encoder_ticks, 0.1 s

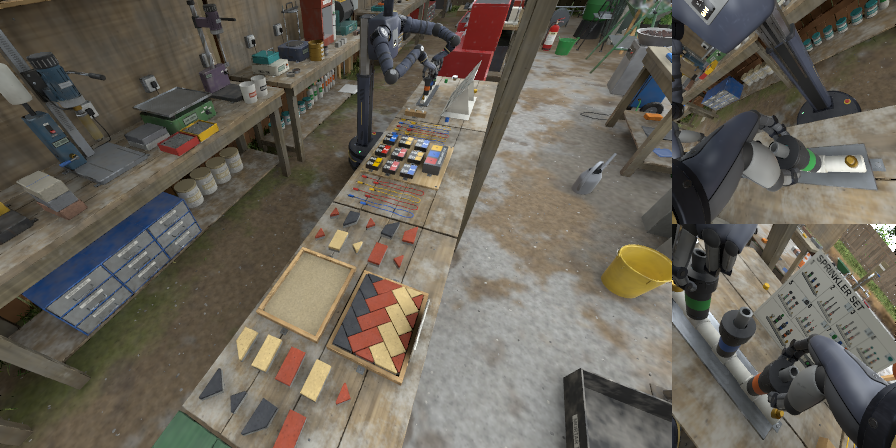R joints 45 44 -56 133 37 -86 50, 439 -112 164, 0 0 -100, 93 36 0, 48, tips 16 15 124, 24 78 125, 6 78 126, -11 43 56, -22 42 51. L joints 77 33 -84 89 116 -94 -98, 439 108 163, 0 0 -100, 90 43 -1, 48, tips 16 -15 124, 24 -78 125, 6 -78 126, -10 -42 56, -22 -42 51. Torso joints 731. Base. Camera 863 -2421 959, -34 60 -72, 89 45 -5
2557,2554,1410,3561,2466,1071,2615,48,16,15,124,24,78,125,6,78,126,-11,43,56,-22,42,51,2923,2419,1092,3064,3367,979,938,48,16,-15,124,24,-78,125,6,-78,126,-10,-42,56,-22,-42,51,731,0,0,2048

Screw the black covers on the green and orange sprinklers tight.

2563,2573,1412,3549,2514,1121,2539,50,15,13,124,24,79,125,6,80,126,-11,44,55,-22,42,51,2917,2438,1100,3079,3363,1013,992,50,16,-13,124,24,-80,125,6,-78,125,-10,-41,57,-21,-42,51,732,0,0,2048
